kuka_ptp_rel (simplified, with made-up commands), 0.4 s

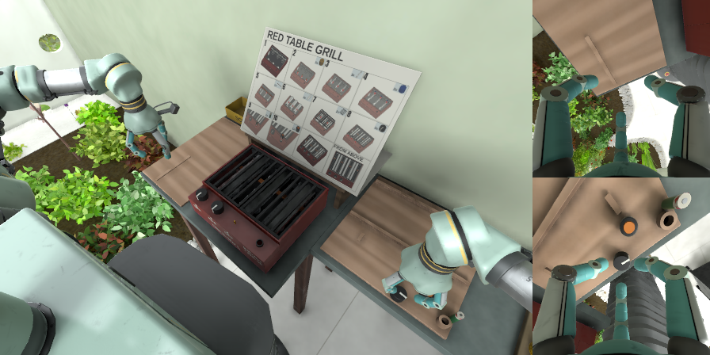R joints 95 62 -109 116 -121 90 19, 420 -324 59, 0 0 -100, -99 -16 0, 43, tips 0 -30 146, 25 15 146, -25 15 146. L joints 118 72 -122 111 -114 99 -90, 411 419 141, 0 0 -100, -11 -99 0, 74, tips 0 45 147, 39 -22 146, -39 -23 146. Torso joints 398. Base. Camera 117 -200 676, 51 39 -77, 54 -84 -7

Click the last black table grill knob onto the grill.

R: PTP_REL {A1 -2.02, A2 -0.26, A3 -0.05, A4 0.13, A5 -1.13, A6 -1.48, A7 2.24}
R: GRIP(43.2)
